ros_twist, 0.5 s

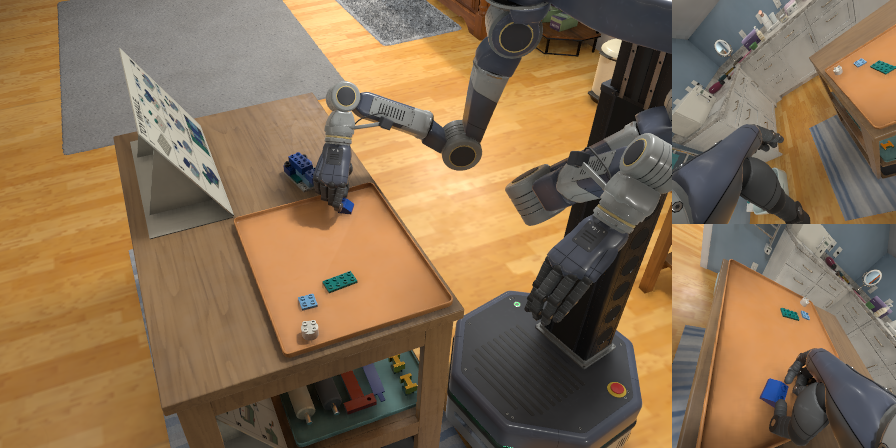R 443 -314 20, 0 0 -100, 72 70 0, 13, tips 17 27 107, 17 67 107, 6 44 74, -9 40 66, -21 39 60. L 382 238 180, 0 0 -100, -100 0 0, 96, tips 15 12 123, 21 -106 124, 4 -106 125, -13 -107 122, -28 -104 102. Camera 1009 638 920, -38 -65 -65, -84 53 -5

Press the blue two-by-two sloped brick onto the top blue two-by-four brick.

right_twist: {linear: {x: 0.000, y: 0.000, z: 0.000}, angular: {x: 0.00, y: 0.00, z: 0.00}}
right_gripper: {position: 0.000}
right_thumb: {thumb_x: 0.000, thumb_y: 0.007, thumb_z: -0.001}
right_index: {index_x: 0.000, index_y: -0.010, index_z: 0.000}
right_middle: {middle_x: 0.000, middle_y: 0.000, middle_z: 0.000}
right_ring: {ring_x: 0.000, ring_y: 0.000, ring_z: 0.000}
right_little: {little_x: 0.000, little_y: 0.000, little_z: 0.000}
left_twist: {linear: {x: 0.000, y: 0.000, z: 0.000}, angular: {x: 0.00, y: 0.00, z: 0.00}}
left_gripper: {position: 0.096}
left_thumb: {thumb_x: 0.000, thumb_y: 0.000, thumb_z: 0.000}
left_index: {index_x: 0.000, index_y: 0.000, index_z: 0.000}
left_middle: {middle_x: 0.000, middle_y: 0.000, middle_z: 0.000}
left_ring: {ring_x: 0.000, ring_y: 0.000, ring_z: 0.000}
left_little: {little_x: 0.000, little_y: 0.000, little_z: 0.000}
